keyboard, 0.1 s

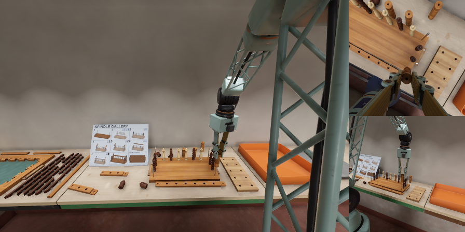R 259 443 569, -1 100 -1, 93 1 37, 27. Base. Head -21 20. Camera 1482, 0 34 94, 100 0 0

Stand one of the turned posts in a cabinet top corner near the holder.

> f13 x27
